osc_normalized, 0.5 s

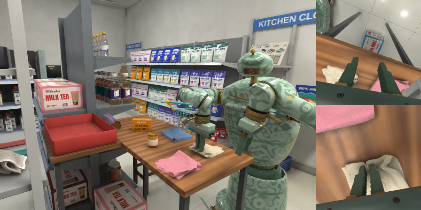R 603 19 25, 0 -1 -100, -1 -100 1, 9. L 611 215 98, 1 -24 -97, 99 14 -2, 40. Base. Camera 1204 544 374, -57 -80 -20, -82 58 2

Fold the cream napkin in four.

[-0.056, 0.001, 0.177, 0.000, 0.000, 0.000, 0.92, 0.000, 0.000, 0.000, 0.000, 0.000, 0.000, 0.27, 0.000, 0.000, 0.000]
